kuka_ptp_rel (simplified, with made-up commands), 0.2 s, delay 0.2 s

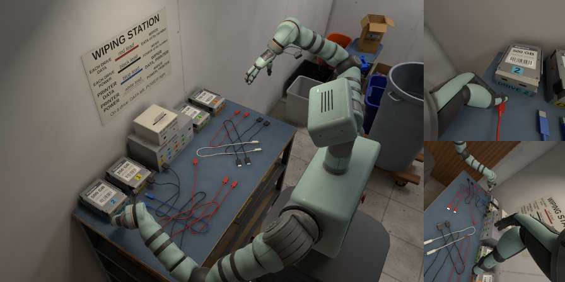R joints 62 92 -22 106 -91 97 121, 420 -308 363, 16 -8 -98, 42 91 0, 81, tips 13 -10 103, 18 89 104, 3 90 105. L joints 33 33 -3 85 56 -89 99, 606 313 41, 26 -55 -79, -66 -70 27, 0, tips 28 -34 105, 14 -42 105, 6 -38 53. Torso joints 289. Base. Camera -30 704 1132, 39 -58 -71, -84 -55 0

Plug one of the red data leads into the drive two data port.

L: PTP_REL {A1 1.75, A2 -0.38, A3 -3.65, A4 0.15, A5 -3.86, A6 -5.25, A7 0.97}
